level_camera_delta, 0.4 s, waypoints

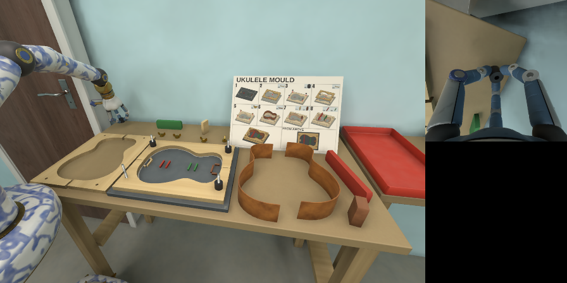R -509 419 979, 0 95 32, 40 -30 87, 19, tips 0 -17 145, 15 8 146, -17 9 146. Base. Camera 463, -2 51 86, 100 4 0

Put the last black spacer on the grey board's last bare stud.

R566473346495473497486t500510495i485492492m516491491 B500500500
